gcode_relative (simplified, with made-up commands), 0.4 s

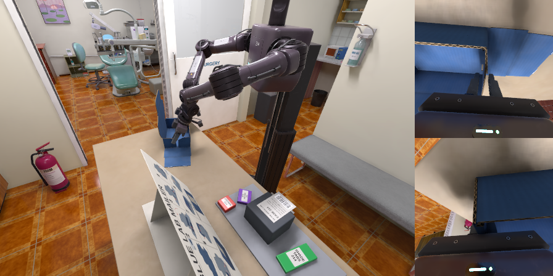R 538 -118 22, 51 0 -86, 1 100 0, 9. L 541 94 56, 45 -1 -89, 2 100 0, 20. Base. Camera 479 922 635, -12 -81 -57, -99 13 2

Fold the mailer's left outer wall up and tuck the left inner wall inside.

T1 G91 G1 X0.0 Y0.0 Z0.0 A0.0 B0.0 C0.0 S0.3
T2 G91 G1 X4.5 Y20.5 Z49.8 A0.0 B11.3 C-0.1 S60.2
